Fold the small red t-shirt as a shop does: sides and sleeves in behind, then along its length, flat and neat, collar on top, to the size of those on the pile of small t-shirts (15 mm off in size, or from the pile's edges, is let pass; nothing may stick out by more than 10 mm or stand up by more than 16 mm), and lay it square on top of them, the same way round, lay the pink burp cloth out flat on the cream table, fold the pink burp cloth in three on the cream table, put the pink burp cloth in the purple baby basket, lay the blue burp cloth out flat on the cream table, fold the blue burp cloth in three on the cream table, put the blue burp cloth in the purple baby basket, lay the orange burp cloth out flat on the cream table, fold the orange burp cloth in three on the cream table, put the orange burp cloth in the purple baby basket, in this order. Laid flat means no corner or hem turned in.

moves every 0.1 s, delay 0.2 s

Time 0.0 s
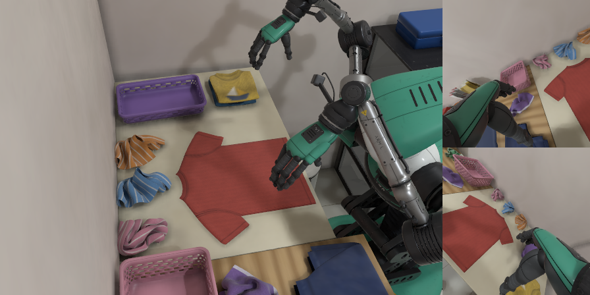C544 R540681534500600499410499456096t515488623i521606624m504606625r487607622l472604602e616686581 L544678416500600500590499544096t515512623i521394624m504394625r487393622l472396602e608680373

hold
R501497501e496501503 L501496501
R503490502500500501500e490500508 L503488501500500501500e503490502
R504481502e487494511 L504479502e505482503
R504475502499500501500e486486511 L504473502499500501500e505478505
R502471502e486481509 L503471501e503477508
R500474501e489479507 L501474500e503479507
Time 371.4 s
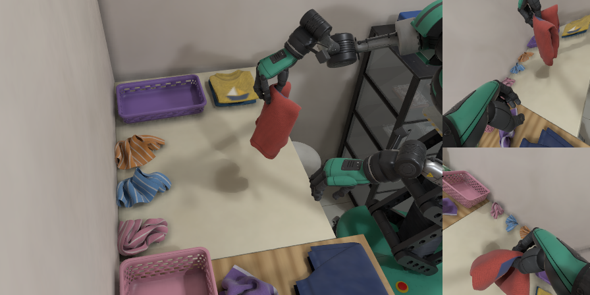C544 R534675479496600499403496474003t515536626i522553626m504555626r488545621l472549610e594679546 L564691411487599506591514461020t515470625i521436625m504435625r487435622l472433609e665666362

B534500501
B535501501
B535501502
B533501502
B529500501
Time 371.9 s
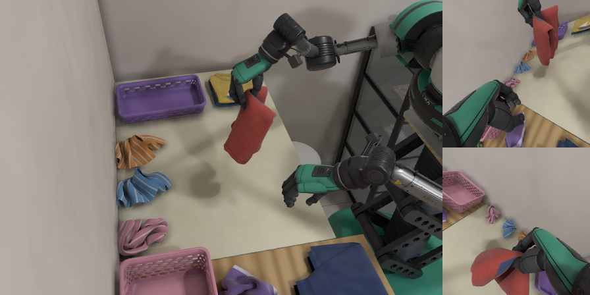C544 R517676475497600499403497474003t515536626i522553626m504555626r488545621l472549610e578679542 L547692407488599506591513461020t515470625i521436625m504435625r487435622l472433609e650666358

B523500500
B516500501
B509501501
hold
hold
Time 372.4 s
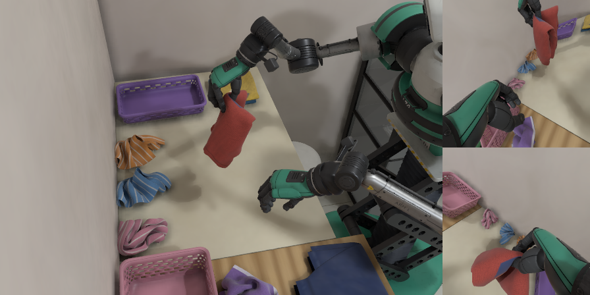C544 R504676471497600499404497474003t515536626i522553626m504555626r488545621l472549610e565679539 L535692403488599506591513461020t515470625i521436625m504435625r487435622l472433609e638666355

hold
hold
hold
hold
hold
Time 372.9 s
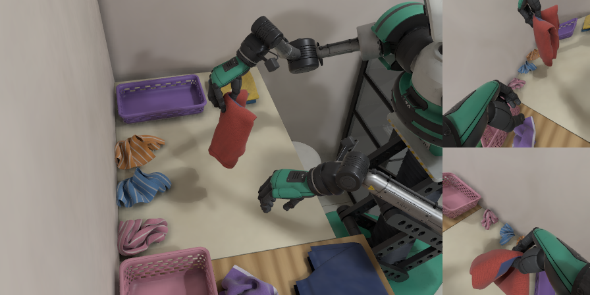C544 R504676471497600499404496474003t515536626i522553626m504555626r488545621l472549610e564679539 L535692403488599506591514461020t515470625i521436625m504435625r487435622l472433609e637666355

hold
hold
hold
hold
hold
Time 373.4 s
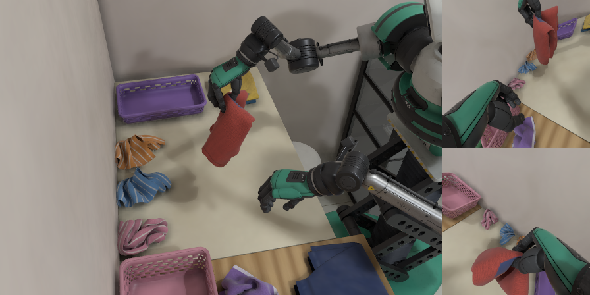C544 R504675471497600499404496474003t515536626i522553626m504555626r488545621l472549610e564679539 L535692403488599506591514461020t515470625i521436625m504435625r487435622l472433609e637666355

hold
hold
hold
hold
R501500511500497499500
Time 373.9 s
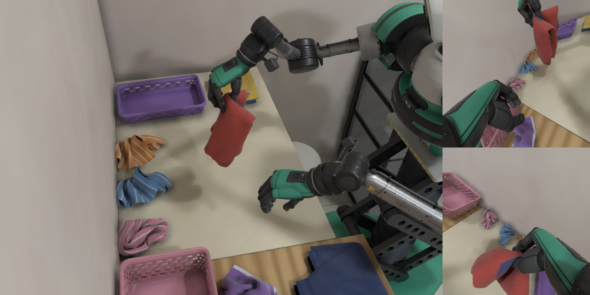C544 R504675471497600499404496474003t515536626i522553626m504555626r488545621l472549610e564679539 L535692403488599506591514461020t515470625i521436625m504435625r487435622l472433609e637666355

R502501522501493499500
R503502527501491498500
R503502528501491498500
R503502528501491498500
R503502528501491498500
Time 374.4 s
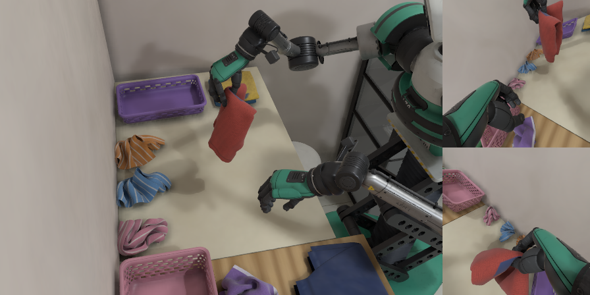C544 R505676480499600500407499464003t515536626i522553626m504555626r488545621l472549610e565680544 L535692403488599506591514461020t515470625i521436625m504435625r487435622l472433609e637666355

R503502529502490498500
R503502531502490497500
R503502532501490497500
R503503532501489497500
R503503533502489498500
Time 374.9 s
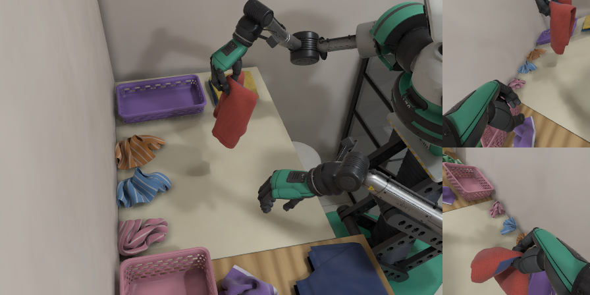C544 R506678495502600503414504449003t515536626i522553626m504555626r488545621l472549610e569682556 L535692403488599506591514461020t515470625i521436625m504435625r487435622l472433609e637666355

R503503535502488498500
R504502536502488497500
R504503537502488497500
R504503538502487497500
R504503539502486497500
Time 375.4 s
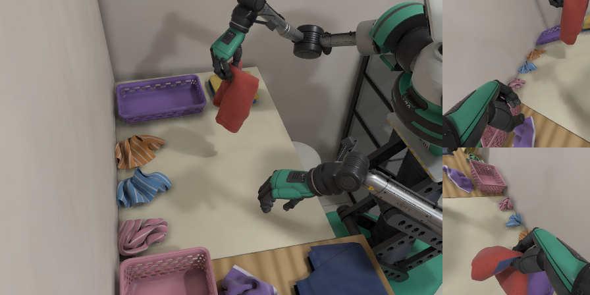C544 R508680514506600507427509432003t515536626i522553626m504555626r488545621l472549610e573682566 L535692403488599506591514461020t515470625i521436625m504435625r487435622l472433609e637666355

R504503539502486497500e511488522
R504503539503487497500e511485523
R505503540503487498500e511486520
R505504539504486498500e512486519
R506503539504486499500e511486517
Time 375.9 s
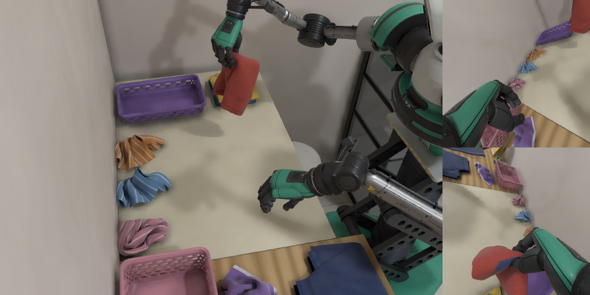C544 R509682535508599514447516417003t515536626i522553626m504555626r488545621l472549610e579678577 L535692403488599506591514461020t515470625i521436625m504435625r487435622l472433609e637666355

R506503539504487499500e510487515
R506503539504487499500e509486513
R505503538504487498500e507489509
R505502536504487498500e506490507
R505503534504488499500e505490507
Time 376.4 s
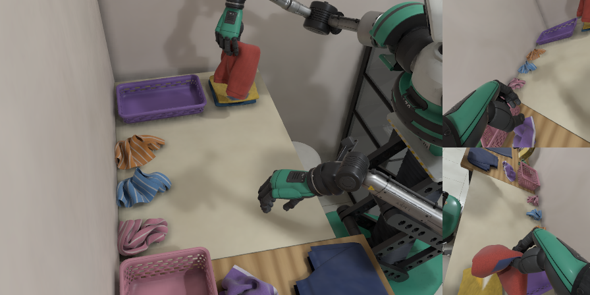C544 R512684557505597523469523408003t515536626i522553626m504555626r488545621l472549610e584671586 L535692403488599506591514461020t515470625i521436625m504435625r487435622l472433609e637666355

R504503533504488499500e504489506
R503504531504488499500
R502504529503489499500
R501504527503489499500
R500504525504490499500e499492500
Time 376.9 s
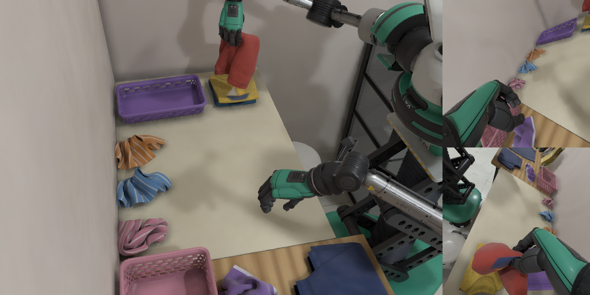C544 R513687575501595530491530405003t516536626i522553626m504555626r488545621l472549610e587666589 L535692403488599506591514461020t515470625i521436625m504435625r487435622l472433609e637666355

R500504523504490499500e499491500
R500504522505491500500
R500504520505492500500
R499505519505492501500
R499505517505492501500
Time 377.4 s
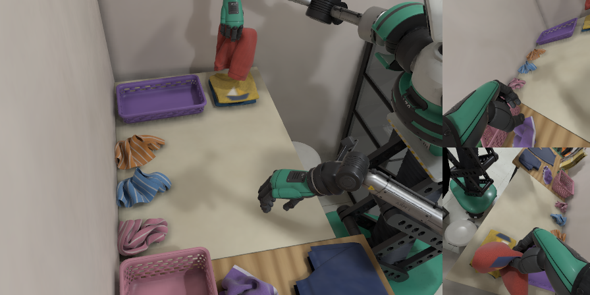C544 R512689588496593537508537408003t516536626i522553626m504555626r488545621l472549610e586663589 L535692403488599506591514461020t515470625i521436625m504435625r487435622l472433609e637666355

R499505517505493501500
R499505515505494500500
R499503509503496500500
hold
R500499500
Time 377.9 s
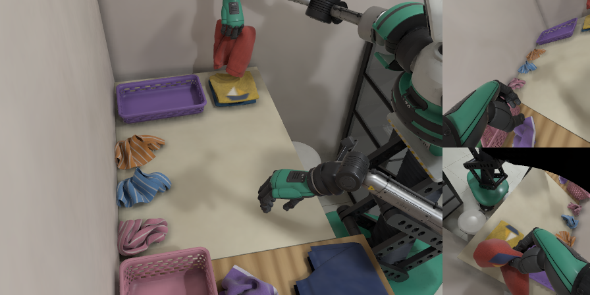C544 R511692597491589544519545413003t516536626i522553626m504554626r488545621l472549610e586662589 L535692403488599506591514461020t515470625i521436625m504435625r487435622l472433609e637666355

hold
hold
hold
hold
hold
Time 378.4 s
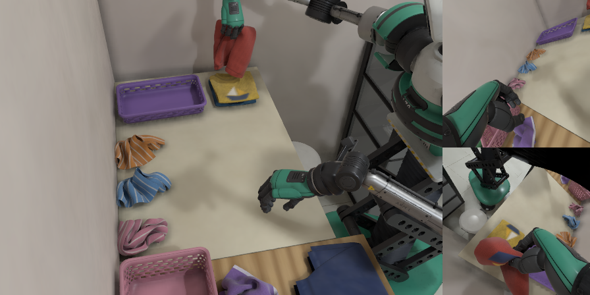C544 R511692598490589544520545413003t516536626i522553626m504554626r488545621l472549610e585662588 L535692403488599506591514461020t515470625i521436625m504435625r487435622l472433609e637666355

hold
hold
hold
hold
hold
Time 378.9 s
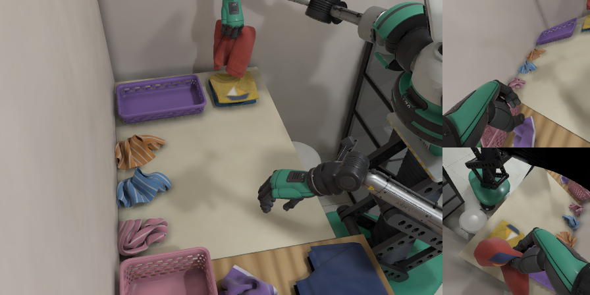C544 R511692598490589544520545413003t516536626i522553626m504554626r488545621l472549610e585662588 L535692403488599506591514461020t515470625i521436625m504435625r487435622l472433609e637666355

hold
hold
hold
hold
hold
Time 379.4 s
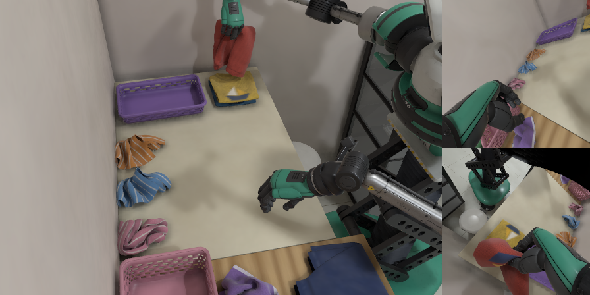C544 R511692598490589544520545413003t516536626i522553626m504554626r488545621l472549610e585662588 L535692403488599506591514461020t515470625i521436625m504435625r487435622l472433609e637666355

hold
hold
hold
hold
hold
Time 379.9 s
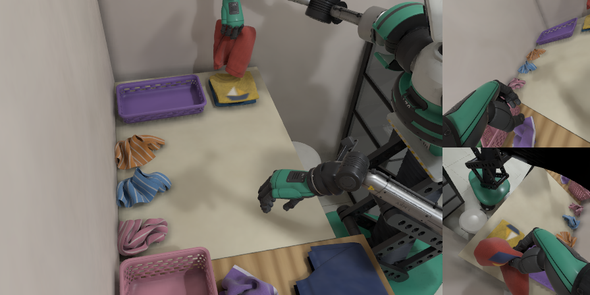C544 R511692598490589544520545413003t516536626i522553626m504554626r488545621l472549610e585662588 L535692403488599506591514461020t515470625i521436625m504435625r487435622l472433609e637666355

hold
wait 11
R500500500504500501500
R500501501507500502500
R500502501509499502500
R500501501509500502500
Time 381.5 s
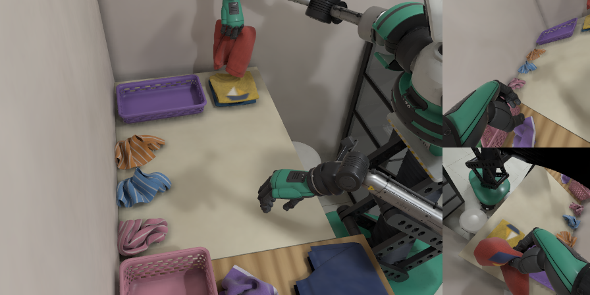C544 R511692598490588546519547414003t516536626i522553626m504554626r488545621l472549610e586662589 L535692403488599506591514461020t515470625i521436625m504435625r487435622l472433609e637666355

R500501501510500502500
R500502502511500502500
R500503502512500502500
R500502501512500502500
R500502501513500503500
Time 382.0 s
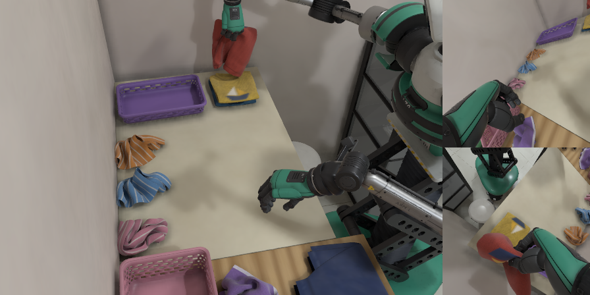C544 R511693599486578560517562424002t516536626i522553626m504554626r488545621l472549610e589663591 L535692403488599506591514461020t515470625i521436625m504435625r487435622l472433609e637666355

R500503502513500503500
R500503502513500503500
R500502502512500503500
R500503501512500502500
R500503502511500502500
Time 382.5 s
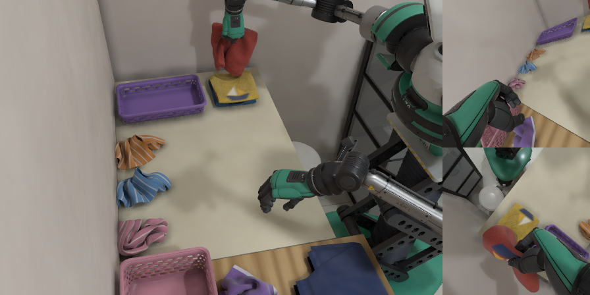C544 R510694601482561577513579440002t516536626i522553626m504554626r488545621l472549610e591664593 L535692403488599506591514461020t515470625i521436625m504435625r487435622l472433609e637666355

R500502502510500502500
R500502502510500502500
R500502501509500502500
R500502501508500502500
R500501501505500501500
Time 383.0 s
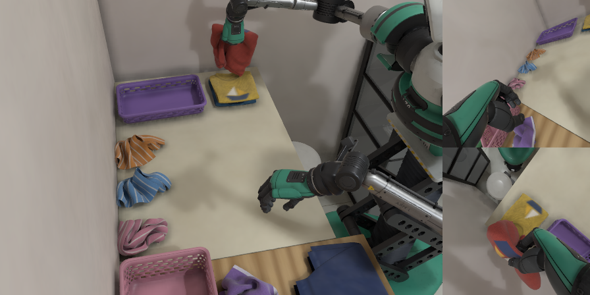C544 R510695602480544587510590457002t516536626i522553626m504554626r488545621l472549610e592665593 L535692403488599506591514461020t515470625i521436625m504435625r487435622l472433609e637666355

hold
hold
hold
hold
hold
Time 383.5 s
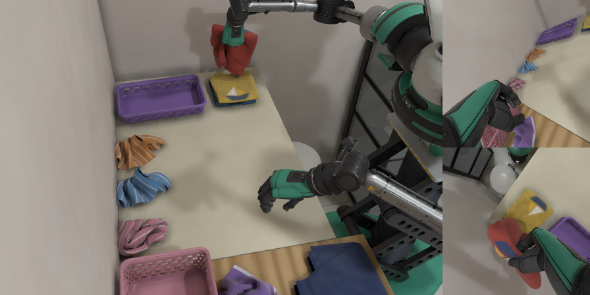C544 R510695602479537590508593463002t516536626i522553626m504554626r488545621l472549610e592665593 L535692403488599506591514461020t515470625i521436625m504435625r487435622l472433609e637666355

hold
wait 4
R501492491497499499500
R501485482493497498500
R501485477492496498500
R501490477492497498500
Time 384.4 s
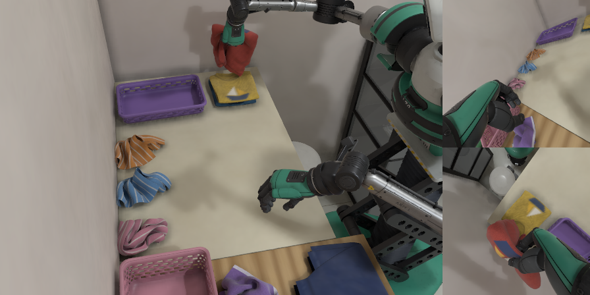C544 R510693600479540589509591461002t516536626i522553626m504554626r488545621l472549610e592665593 L535692403488599506591514461020t515470625i521436625m504435625r487435622l472433609e637666355

R501494475493496498500
R501496473494495498500
R502497471494495498500
R502498469494495498500
R501498468494495498500e492499494
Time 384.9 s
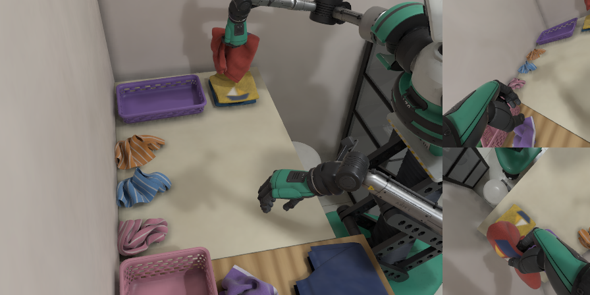C544 R511689586473552581516585450002t516536626i522553626m504554626r488545621l472549610e589665591 L535692403488599506591514461020t515470625i521436625m504435625r487435622l472433609e637666355

R501498466493494498500e491498493
R500498465493494497500e490497492
R500499465494493497500e490495492
R500500464495490498500e491494493
R499500464496487498500e491495492
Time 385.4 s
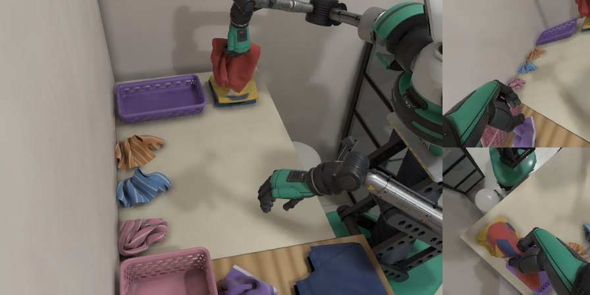C544 R511689568468563571526578443002t516536626i522553626m504554626r488545621l472549610e585665588 L535692403488599506591514461020t515470625i521436625m504435625r487435622l472433609e637666355

R498501463497486497500e489494490
R498501463497485497500e488495489
R497502462497485497500e488500487
R496502461496485497500e488498486
R495503461496485497500e487494485
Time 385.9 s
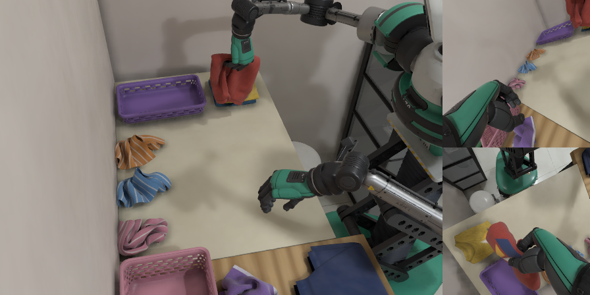C544 R511690548456568558543573447002t516536626i522553626m504554626r488545621l472549610e580662583 L535692403488599506591514461020t515470625i521436625m504435625r487435622l472433609e637666355

R495503462497485498500e487496484
R494504462497485498500
R494504461497485497500
R494505462497485497500
R494504462497485498500
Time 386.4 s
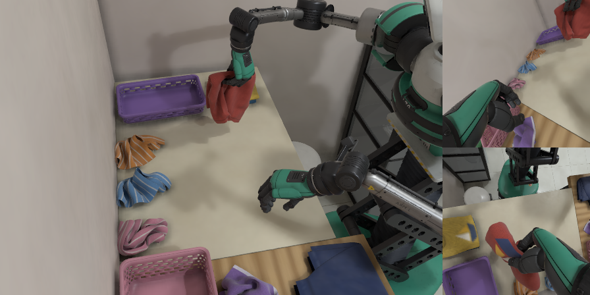C544 R508692526445573540560568458002t516536626i522553626m504554626r488545621l472549610e572661574 L535692403488599506591514461020t515470625i521436625m504435625r487435622l472433609e637666355

R495503463498485499500
R495503464499485500500
R494504465499486501500
R494505465499487501500
R493504466500487501500
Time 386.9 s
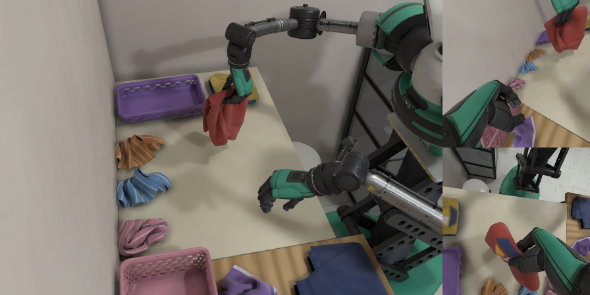C544 R505694505439576522572565474002t516536626i522553626m504554626r488545621l472549610e566662561 L535692403488599506591514461020t515470625i521436625m504435625r487435622l472433609e637666355

R493504468500487501500
R494504469500488501500
R494505471500489501500e495496478
R494504472500489501500
R494504473499489501500
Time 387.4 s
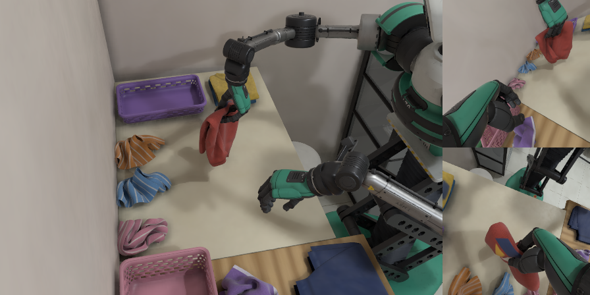C544 R501697487435575508575566491002t517536626i522553626m504554626r488545621l472549610e562662548 L535692403488599506591514461020t515470625i521436625m504435625r487435622l472433609e637666355

R494505473499490501500
R494504474500490501500
R494504475500490500500
R495504477500491500500
R497502485500494501500
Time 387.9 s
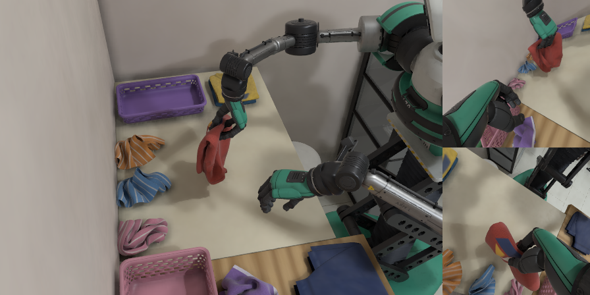C544 R498699472433574495574567505002t517536626i522553626m504554626r488545621l472549610e560661536 L535692403488599506591514461020t515470625i521436625m504435625r487435622l472433609e637666355

R499500495500498501500
hold
hold
hold
hold
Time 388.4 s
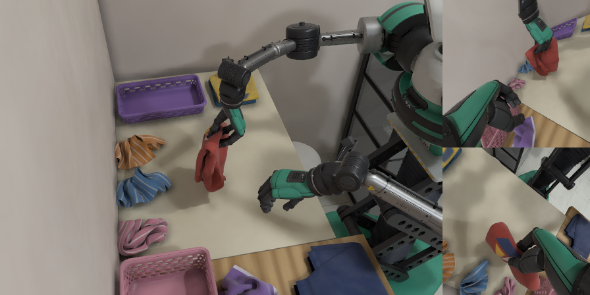C544 R497700467434574491573567510002t517536626i522553626m504554626r488545621l472549610e560661530 L535692403488599506591514461020t515470625i521436625m504435625r487435622l472433609e637666355

hold
hold
hold
hold
hold
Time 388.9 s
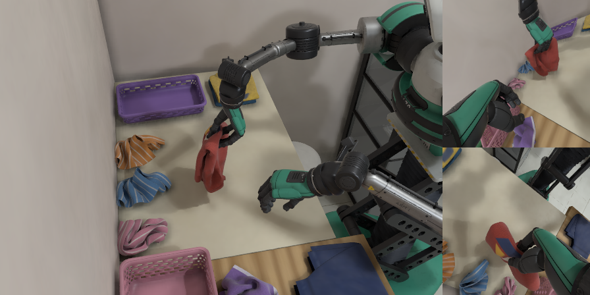C544 R497700467434574491573567510002t517536626i522553626m504554626r488545621l472549610e560661530 L535692403488599506591514461020t515470625i521436625m504435625r487435622l472433609e637666355

hold
hold
hold
hold
hold
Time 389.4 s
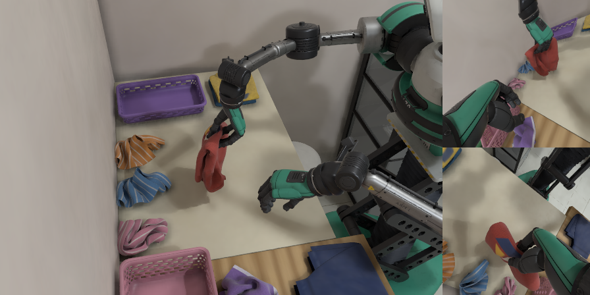C544 R497700467434574491573567510002t517536626i522553626m504554626r488545621l472549610e560661530 L535692403488599506591514461020t515470625i521436625m504435625r487435622l472433609e637666355

hold
hold
hold
hold
hold
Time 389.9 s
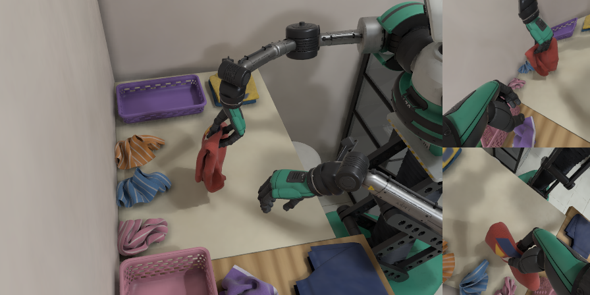C544 R497700467434574491573567510002t517536626i522553626m504554626r488545621l472549610e560661530 L535692403488599506591514461020t515470625i521436625m504435625r487435622l472433609e637666355

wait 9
R503504500
R506509501
R507512502
R507512502
R508511501
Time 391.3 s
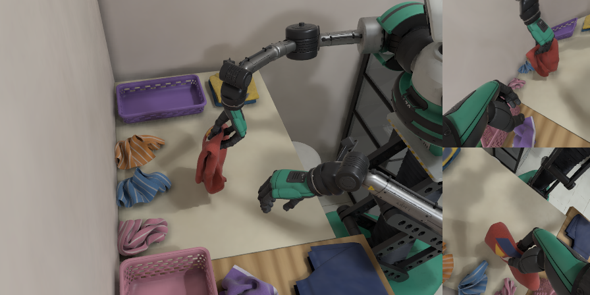C544 R498702467434574491573567510002t517536626i522553626m504554626r488545621l472549610e560662531 L535692403488599506591514461020t515470625i521436625m504435625r487435622l472433609e637666355

R509512502
R509512502500499501500
R510512502
R511513503500499501500
R512513503500499502500
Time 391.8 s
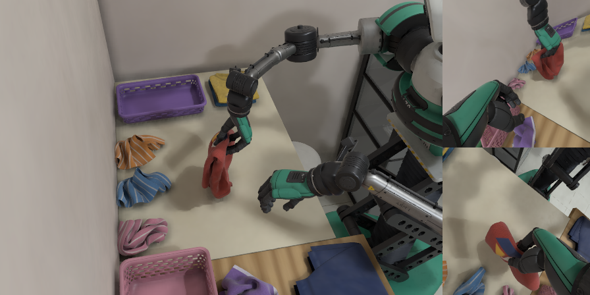C544 R502708468433574490573568511002t517536626i522553626m504554626r488545621l472549610e561666536 L535692403488599506591514461020t515470625i521436625m504435625r487435622l472433609e637666355

R513513503500499502500
R514513503
R514514503500499501500e503505513
R514515503499499502500
R515514504499499503500
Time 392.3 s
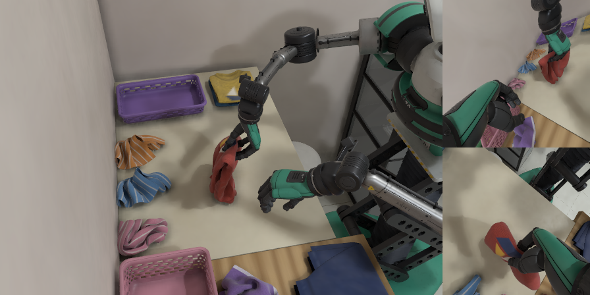C544 R509716470431572489571569512002t517536626i522553626m504554626r488545621l472549610e562671542 L535692403488599506591514461020t515470625i521436625m504435625r487435622l472433609e637666355

R516515503500498503500
R516516503500498503500
R516516503500499503500
R516515504500499503500
R516514504499499503500
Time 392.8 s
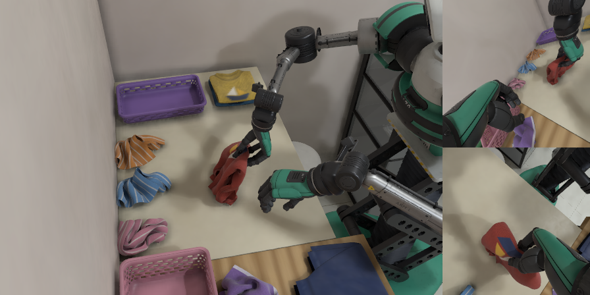C544 R517724471428568486567573513002t517536626i522553626m504554626r488545621l472549610e564675549 L535692403488599506591514461020t515470625i521436625m504435625r487435622l472433609e637666355

R517515503499499503500
R517514504500499503500
R517514503500499504500
R516513504500500504500
R516513503499500503500
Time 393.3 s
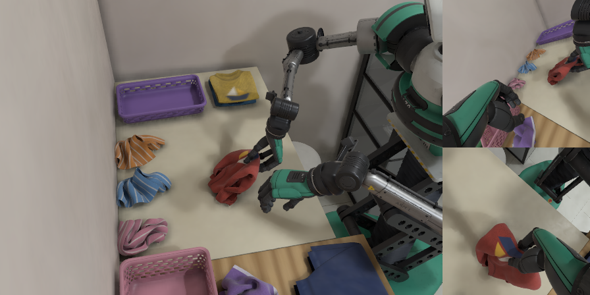C544 R525732473425564484563577513002t517536626i522553626m504554626r488545621l472549610e567679554 L535692403488599506591514461020t515470625i521436625m504435625r487435622l472433609e637666355

R516512503499500503500
R516511504500500503500
R516509503500500503500
R515507503500500503500
R515506503
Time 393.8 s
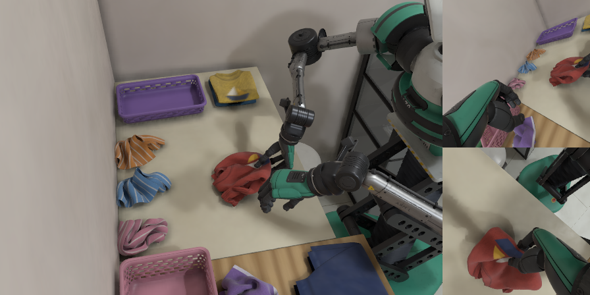C544 R534738475421559483558581512002t517536626i522553626m504554626r488545621l472549610e570682558 L535692403488599506591514461020t515470625i521436625m504435625r487435622l472433609e637666355

R515505503500500501500
R515504503500500502500
R514503503
R514503503500500501500
R514503503499500501500
